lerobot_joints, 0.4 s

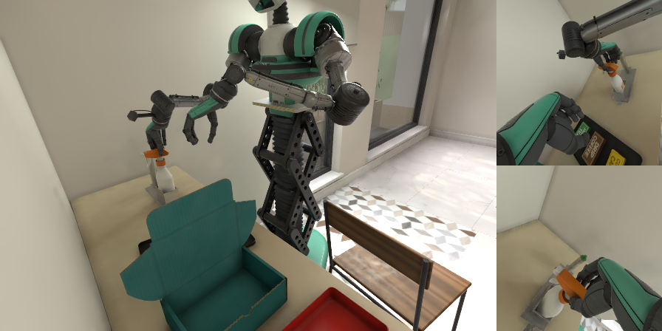R joints 46 -9 -26 57 -24 -114 101, 551 -125 220, -1 0 -100, 6 -100 0, 24, tips 16 28 125, 21 67 125, 4 66 126, -13 65 122, -27 71 110. L joints 36 45 -33 112 57 -70 3, 489 140 312, 7 -5 -100, -77 63 -9, 29, tips 15 -25 124, 21 -69 126, 4 -68 125, -12 -69 122, -28 -71 109. Torso joints 426. Base. Camera 847 852 571, -54 -73 -42, -78 62 -7
{"right_j1.pos": 46.4, "right_j2.pos": -8.6, "right_j3.pos": -26.0, "right_j4.pos": 57.4, "right_j5.pos": -23.8, "right_j6.pos": -114.3, "right_j7.pos": 101.5, "right_grip.pos": 25, "right_thumb_x.pos": 15.5, "right_thumb_y.pos": 27.6, "right_thumb_z.pos": 124.8, "right_index_x.pos": 20.8, "right_index_y.pos": 67.1, "right_index_z.pos": 125.4, "right_middle_x.pos": 4.3, "right_middle_y.pos": 66.2, "right_middle_z.pos": 125.5, "right_ring_x.pos": -12.9, "right_ring_y.pos": 65.5, "right_ring_z.pos": 121.9, "right_little_x.pos": -27.4, "right_little_y.pos": 70.7, "right_little_z.pos": 109.5, "left_j1.pos": 35.5, "left_j2.pos": 45.4, "left_j3.pos": -33.1, "left_j4.pos": 112.2, "left_j5.pos": 57.4, "left_j6.pos": -69.8, "left_j7.pos": 2.6, "left_grip.pos": 30, "left_thumb_x.pos": 15.1, "left_thumb_y.pos": -24.9, "left_thumb_z.pos": 124.3, "left_index_x.pos": 21.0, "left_index_y.pos": -68.5, "left_index_z.pos": 125.6, "left_middle_x.pos": 4.1, "left_middle_y.pos": -68.5, "left_middle_z.pos": 124.8, "left_ring_x.pos": -12.4, "left_ring_y.pos": -69.2, "left_ring_z.pos": 121.6, "left_little_x.pos": -27.6, "left_little_y.pos": -71.0, "left_little_z.pos": 109.2, "t1.pos": 426.3, "forward.pos": 0.0, "left.pos": 0.0, "turn_left.pos": 0.0}

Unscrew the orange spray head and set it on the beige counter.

{"right_j1.pos": 46.3, "right_j2.pos": -8.6, "right_j3.pos": -26.0, "right_j4.pos": 57.4, "right_j5.pos": -23.6, "right_j6.pos": -114.2, "right_j7.pos": 101.4, "right_grip.pos": 20, "right_thumb_x.pos": 14.5, "right_thumb_y.pos": 27.7, "right_thumb_z.pos": 124.8, "right_index_x.pos": 20.8, "right_index_y.pos": 66.1, "right_index_z.pos": 125.4, "right_middle_x.pos": 4.3, "right_middle_y.pos": 57.3, "right_middle_z.pos": 125.7, "right_ring_x.pos": -12.9, "right_ring_y.pos": 55.7, "right_ring_z.pos": 121.9, "right_little_x.pos": -27.6, "right_little_y.pos": 62.0, "right_little_z.pos": 109.5, "left_j1.pos": 35.6, "left_j2.pos": 45.3, "left_j3.pos": -33.2, "left_j4.pos": 112.2, "left_j5.pos": 57.4, "left_j6.pos": -69.8, "left_j7.pos": 2.7, "left_grip.pos": 30, "left_thumb_x.pos": 15.3, "left_thumb_y.pos": -24.8, "left_thumb_z.pos": 124.4, "left_index_x.pos": 20.9, "left_index_y.pos": -68.8, "left_index_z.pos": 124.8, "left_middle_x.pos": 4.1, "left_middle_y.pos": -68.7, "left_middle_z.pos": 124.9, "left_ring_x.pos": -12.5, "left_ring_y.pos": -69.2, "left_ring_z.pos": 121.7, "left_little_x.pos": -27.5, "left_little_y.pos": -71.2, "left_little_z.pos": 109.1, "t1.pos": 426.2, "forward.pos": 0.0, "left.pos": -0.1, "turn_left.pos": 0.0}
